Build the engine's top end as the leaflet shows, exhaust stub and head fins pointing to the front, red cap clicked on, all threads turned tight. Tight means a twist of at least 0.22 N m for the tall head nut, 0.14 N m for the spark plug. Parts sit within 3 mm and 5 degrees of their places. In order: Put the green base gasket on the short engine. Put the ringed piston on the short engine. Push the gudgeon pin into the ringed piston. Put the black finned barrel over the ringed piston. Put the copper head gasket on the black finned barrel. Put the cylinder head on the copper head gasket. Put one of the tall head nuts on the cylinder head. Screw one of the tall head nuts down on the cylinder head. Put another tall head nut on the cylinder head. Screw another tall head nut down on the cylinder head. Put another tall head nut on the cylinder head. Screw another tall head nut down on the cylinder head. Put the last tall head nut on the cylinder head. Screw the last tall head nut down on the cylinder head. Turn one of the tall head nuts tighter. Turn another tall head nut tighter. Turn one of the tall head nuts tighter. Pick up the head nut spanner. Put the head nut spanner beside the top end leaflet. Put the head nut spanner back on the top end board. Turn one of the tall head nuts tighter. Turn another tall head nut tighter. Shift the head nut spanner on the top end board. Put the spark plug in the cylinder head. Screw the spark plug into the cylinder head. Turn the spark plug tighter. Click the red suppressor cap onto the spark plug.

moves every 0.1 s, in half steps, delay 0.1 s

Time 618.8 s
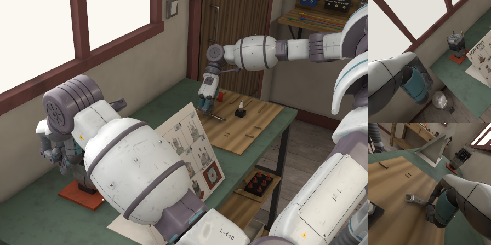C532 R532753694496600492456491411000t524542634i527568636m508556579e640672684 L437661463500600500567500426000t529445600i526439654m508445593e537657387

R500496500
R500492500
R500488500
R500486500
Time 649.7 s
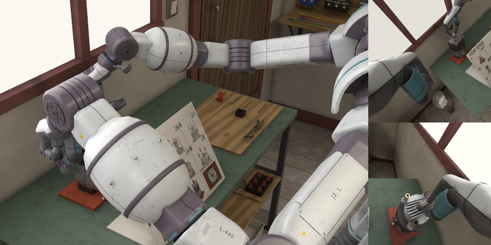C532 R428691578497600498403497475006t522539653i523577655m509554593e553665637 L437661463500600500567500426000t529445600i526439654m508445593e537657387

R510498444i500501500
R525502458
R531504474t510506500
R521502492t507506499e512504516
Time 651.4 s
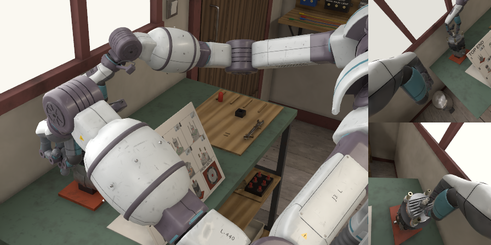C532 R430691579497600498403496474007t522539653i524578655m509554593e554666639 L437661463500600500567500426000t529445600i526439654m508445593e537657387

R495498455
R511498446
R525500458t505502500i500501500
R533502476t510506500
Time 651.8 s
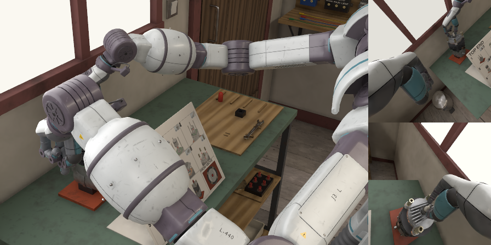C532 R428690573497600499403497475011t513534653i524577655m509554593e551665634 L437661463500600500567500426000t529445600i526439654m508445593e537657387

R530504503t507506499e520506526
R522502523t502502500
R505500545t499500500
R490502553t498499500
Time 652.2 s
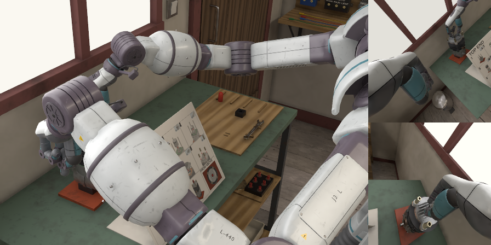C532 R434691571496600499403496475005t523540653i524577655m509554593e554667638 L437661462500600500567500426000t529445600i526439654m508445593e537657387

R473504548
R468506530i499493499
R470502497i500495499
R478498477i500499500
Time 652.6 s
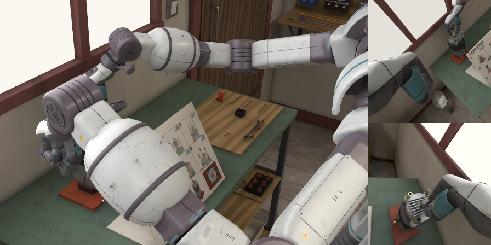C532 R430691579497600498403497474007t521539653i523578655m509554593e554666639 L437661463500600500567500426000t529445600i526439654m508445593e537657387

R495496455
R511498443i500501500
R526500456t505502500
R533502476t510506500
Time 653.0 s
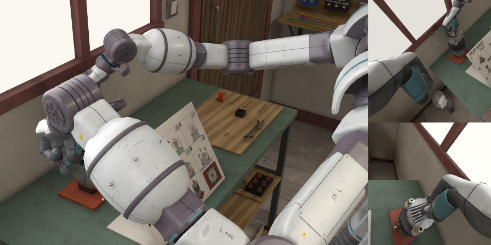C532 R428691573497600499403497475011t513534653i524577655m509554593e551665634 L437661463500600500567500426000t529445600i526439654m508445593e537657388

R529504504t507506499
R521502524t502502500
R507502544t499500500e518494527
R492502554
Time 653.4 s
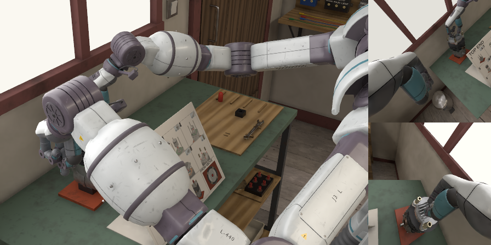C532 R433691570496600499403496475006t523540653i524577655m509554593e554668637 L437661462500600500567500426000t529445600i526439654m508445593e537657387

R474502550
R468504530i499493499
R470502497i500495499
R478498477i500499500
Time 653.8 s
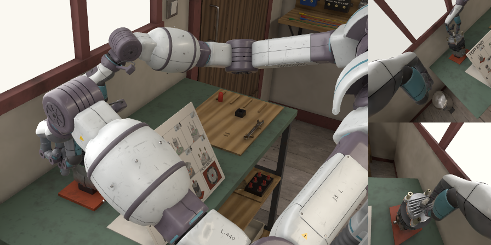C532 R430691579497600498403496474006t522539653i523578655m509554593e554666639 L437661463500600500567500426000t529445600i526439654m508445593e537657387

R495498455
R511498443i500501500
R525500458
R531502477t510505500
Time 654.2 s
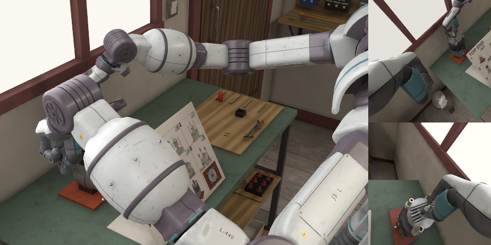C532 R428691573497600499403497475011t513534653i524577655m509554593e551665634 L437661463500600500567500426000t529445600i526439654m508445593e537657388

R529504504t507505499
R522504523t502501500
R507502544t499500500
R492500554
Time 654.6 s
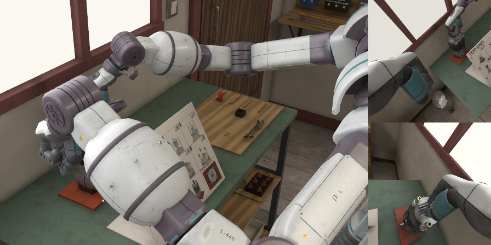C532 R433691570496600499403496475006t523539653i524577655m509554593e554668638 L437661462500600500567500426000t529445600i526439654m508445593e537657387

R476504548
R468504530i499493499e488484495
R470502497i500495499
R478496477i500499500
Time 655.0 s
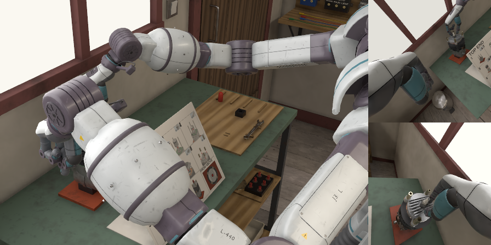C532 R431691578497600498403496474007t522539653i524579655m509554593e554666639 L437661462500600500567500426000t529445600i526439654m508445593e537657387

R495500455
R510498444i500501500
R525500458
R531502474t510506500
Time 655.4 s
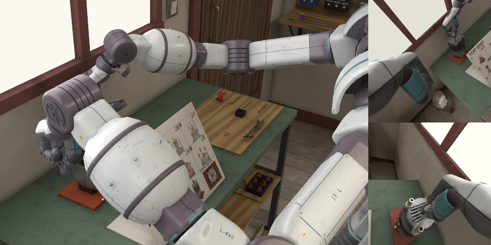C532 R428691573497600499403497475012t513534653i524577655m509554593e551665635 L437661463500600500567500426000t529445600i526439654m508445593e537657388

R521504495t507506499
Rt502502500
Rt499500500
hold
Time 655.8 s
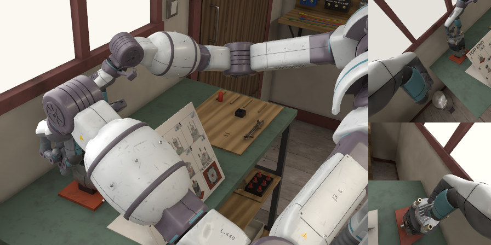C532 R433691569496600499403496475006t524540653i524577655m509554593e553667636 L437661462500600500567500426000t529445600i526439654m508445593e537657387

R501500501
R508500510
R514500520
R505502542
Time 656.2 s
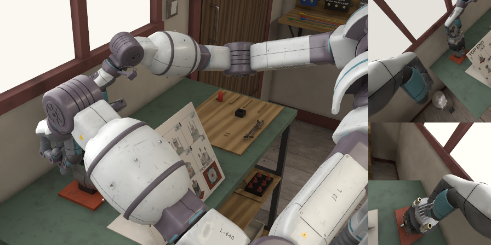C532 R433691570497600499403496475006t522539653i524577655m509554593e553667636 L437661463500600500567500426000t529445600i526439654m508445593e537657387

R492502554
R476502548
R469504529i499492499e488484495
R470502497i500495499
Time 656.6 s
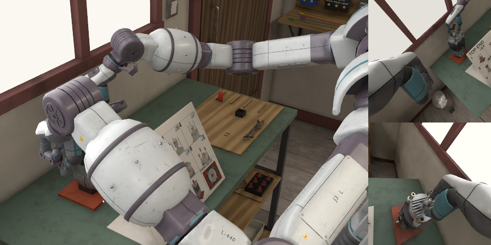C532 R432691578497600499403496474008t522539653i523580655m509554593e555667639 L437661462499600500567500426000t529445600i526439654m508445593e537657387

R478498477i500499500
R495498455i500501500
R511498443
R525500458
